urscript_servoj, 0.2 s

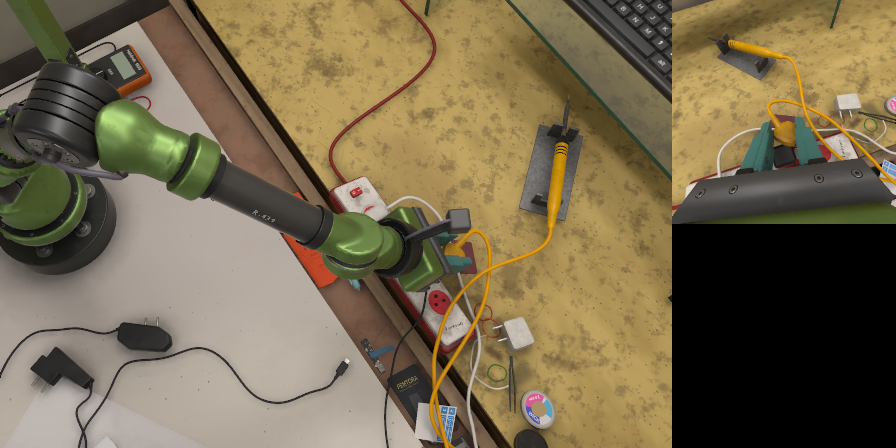R joints 11 36 7 92 -122 -31 -74, 586 31 82, 57 35 -75, 56 -82 4, 31. Camera 497 -290 941, -8 36 -93, 98 21 0
servoj([0.1918, 0.6226, 0.1307, 1.6097, -2.1371, -0.5337, -1.2931])
rq_move(170)

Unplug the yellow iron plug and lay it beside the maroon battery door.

servoj([0.0429, 0.6375, 0.0557, 1.6180, -2.1713, -0.3838, -1.1736])
rq_move(255)
